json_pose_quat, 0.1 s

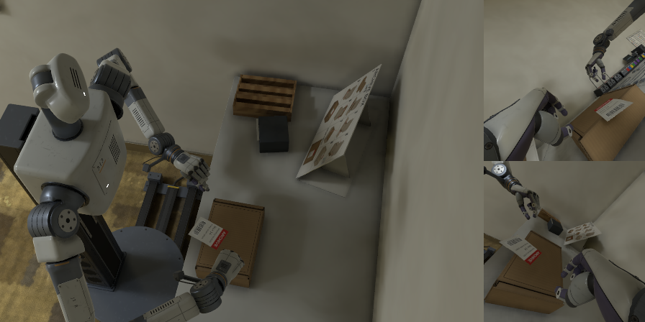R 478 -118 161, 6 29 -96, 23 93 29, 10, tips 15 29 124, 16 63 125, 7 43 74, -10 40 66, -21 39 59. L 339 142 141, 68 -40 -61, -52 32 -79, 8, tips 15 -31 124, 16 -65 125, 6 -43 74, -10 -40 66, -21 -39 59. Camera 686 -720 1793, -13 51 -85, 98 20 -3
{"right": {"position": [0.478, -0.118, 0.161], "rotation": [0.014, 0.118, 0.982, 0.148], "gripper": 0.010, "thumb": [0.015, 0.029, 0.124], "index": [0.016, 0.063, 0.125], "middle": [0.007, 0.043, 0.074], "ring": [-0.010, 0.040, 0.066], "little": [-0.021, 0.039, 0.059]}, "left": {"position": [0.339, 0.142, 0.141], "rotation": [0.219, -0.441, 0.782, -0.383], "gripper": 0.008, "thumb": [0.015, -0.031, 0.124], "index": [0.016, -0.065, 0.125], "middle": [0.006, -0.043, 0.074], "ring": [-0.010, -0.040, 0.066], "little": [-0.021, -0.039, 0.059]}}

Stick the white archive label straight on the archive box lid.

{"right": {"position": [0.497, -0.093, 0.150], "rotation": [0.013, 0.096, 0.984, 0.152], "gripper": 0.007, "thumb": [0.015, 0.032, 0.123], "index": [0.016, 0.059, 0.124], "middle": [0.006, 0.043, 0.073]}, "left": {"position": [0.306, 0.104, 0.123], "rotation": [0.239, -0.439, 0.764, -0.407], "gripper": 0.013, "thumb": [0.015, -0.027, 0.124], "index": [0.015, -0.067, 0.125]}}
